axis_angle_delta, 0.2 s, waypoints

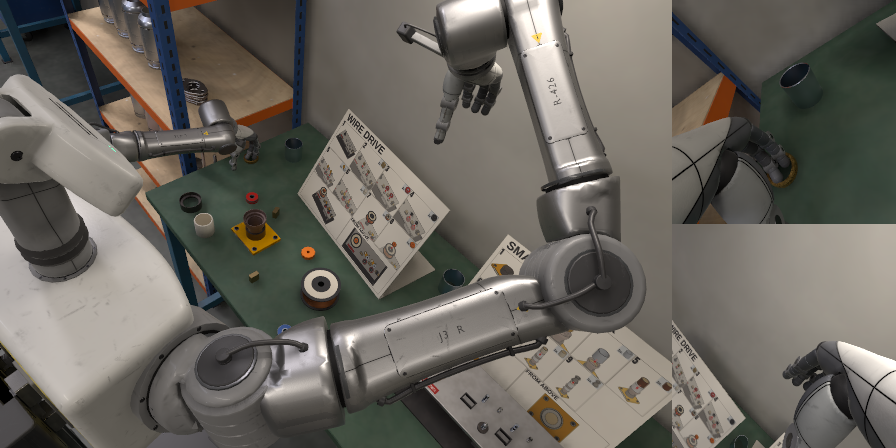R 646 -172 567, 0 0 -100, 100 0 0, 104, tips 9 -10 133, 25 112 135, 7 113 135, -11 113 131. L 723 456 19, -9 2 -100, -99 -12 9, 58, tips 12 -9 134, 24 -90 135, 7 -77 136, -11 -44 71. Base. Camera -27 -405 1048, 55 36 -75, 63 -77 9

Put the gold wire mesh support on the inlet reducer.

right position: 0.0 0.0 0.0
left position: 0.0 0.0 1.0; rotation: 0.03 0.99 -0.11 0.2; gripper: 5.8; thumb: 0.0 0.0 0.0; index: 0.1 -0.3 0.0; middle: -0.1 0.3 -0.1; ring: 0.0 0.0 0.0
